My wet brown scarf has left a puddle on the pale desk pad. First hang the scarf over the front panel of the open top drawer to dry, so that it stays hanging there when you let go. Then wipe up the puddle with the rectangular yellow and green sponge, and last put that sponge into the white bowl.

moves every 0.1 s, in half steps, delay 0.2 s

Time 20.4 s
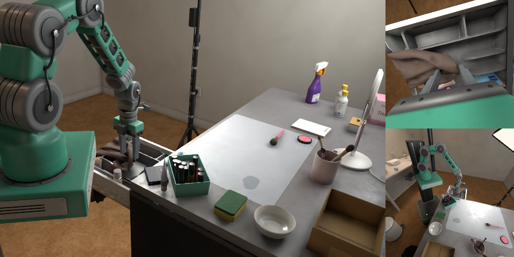C527 R449669514500600500583500444055e430527461

R500480500
R500458500
R502432498
R504414497
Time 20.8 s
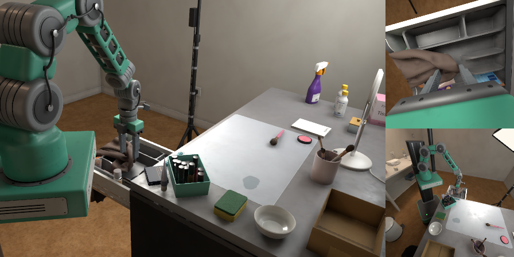C527 R449666514500600500583500444055e429525459

R509404494
R513402492
R518404487
R522406488
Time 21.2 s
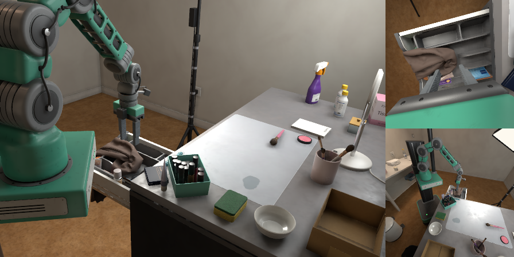C527 R450648513500600501583500444055e426515450

R520424486
R515442491
R507470493
hold
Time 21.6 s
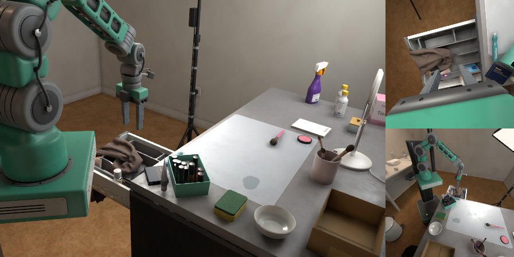C527 R454633511500600501583500444055e425509441

hold
hold
hold
R514490487502500500531
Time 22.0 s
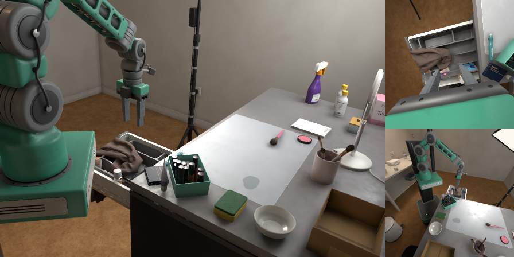C527 R454631510500600500583500444055e424509441

R531478470504500497500
R553460447506500497500
R564452431505500495500
R573446423507500495500
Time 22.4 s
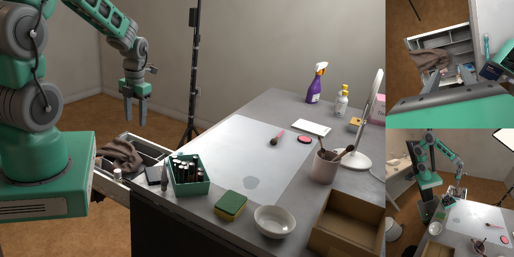C527 R459628505501600502583500444060e424506435

R575448421507500495500
R579454420507500495500
R582462418505500495500
R582476416505500495500
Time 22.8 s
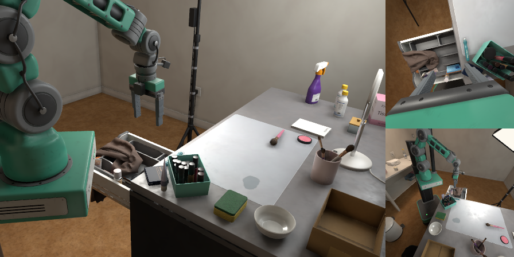C527 R474618491505600508583501445086e421502422

R582486416507500493500
R584494413509500492500
R586496415509500492500
R584500415507502493500
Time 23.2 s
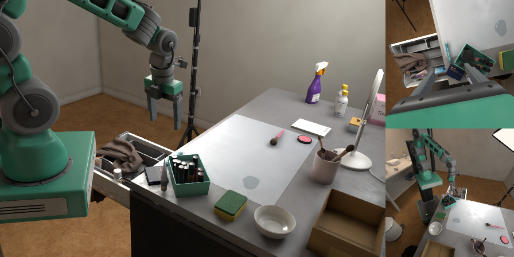C527 R489614474508599514583501445086e419501417

R586500415507502493500
R584500413507500493500
R585500413507500493500
R585504413509500492500
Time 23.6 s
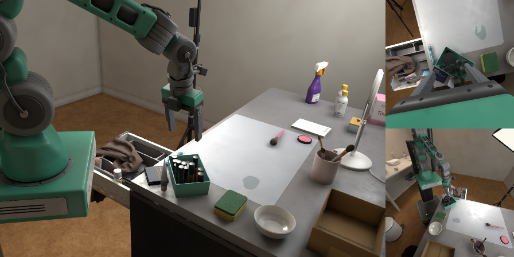C527 R505614458512597519583500445086e422502415

R584510415509502494500
R578524418509500494500
R576538425507500493500
R567552433507500493500
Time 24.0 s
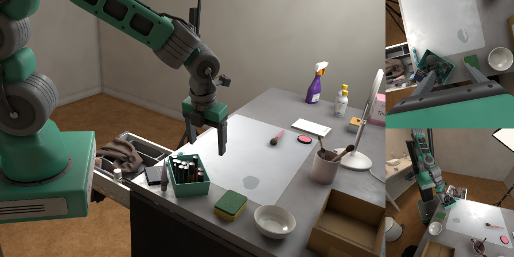C527 R520615443515596524583501444086e429503414

R562560438507502493500
R550556450507502495500
R536544465505502495500
R519524482
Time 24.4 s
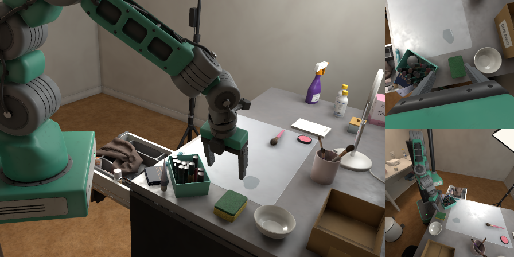C527 R534627429519593530583501445086e445510409

hold
R500500500500500498500
hold
hold
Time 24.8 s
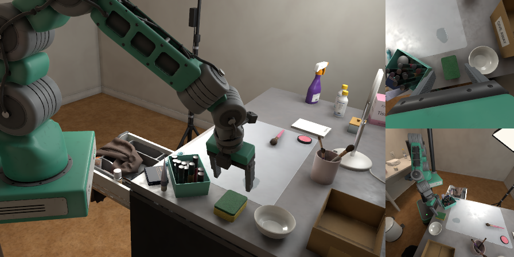C527 R536630427520593531583500444086e448512407

R502520502
R503542504
R503566506
R503576506
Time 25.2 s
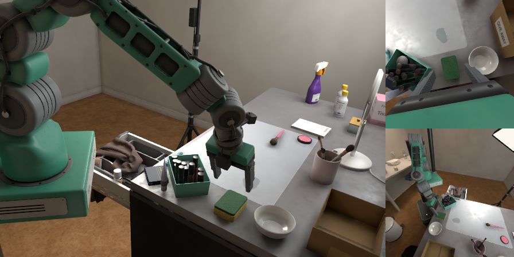C527 R536633427521593531583500444086e450513407

R503576506
R501568506502500500460
R503550504
R500536502
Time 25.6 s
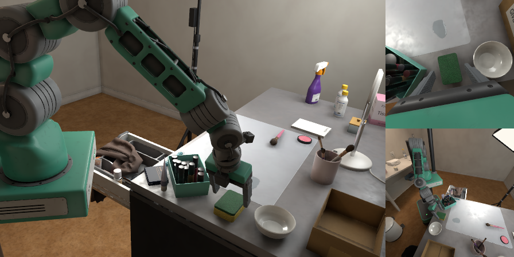C527 R537647428520593531583500444086e457519407

R500520500
R500508500
Re489508504
hold
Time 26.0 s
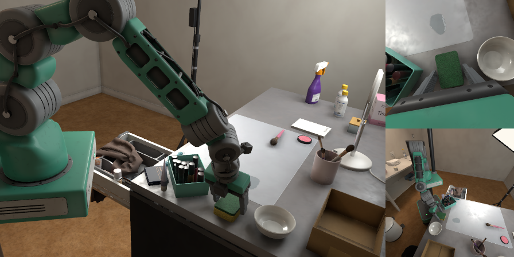C527 R537652429521593532583500444067e460522407

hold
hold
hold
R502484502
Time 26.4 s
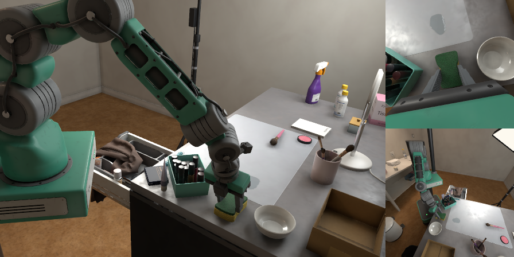C527 R537652428521593532583500444048e459523407

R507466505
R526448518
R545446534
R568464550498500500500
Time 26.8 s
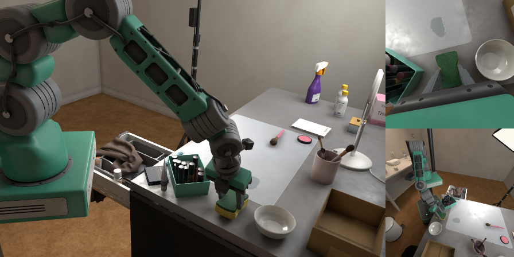C527 R539647430521593532583500444052e457520407

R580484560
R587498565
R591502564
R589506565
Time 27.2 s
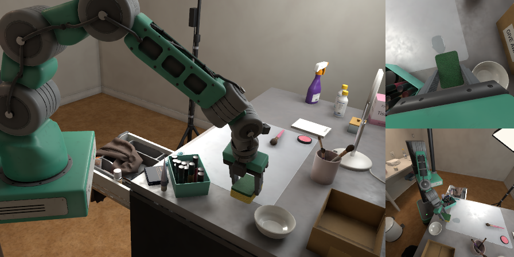C527 R553642440520593531583500444062e465525412

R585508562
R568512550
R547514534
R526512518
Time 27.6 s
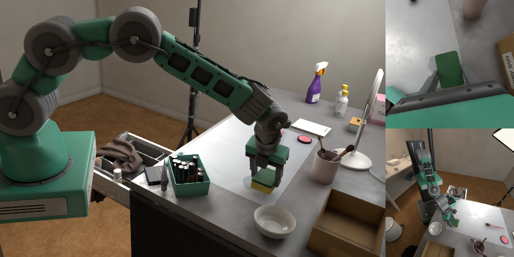C527 R567643451520593531583500444064e473533416

hold
hold
hold
hold
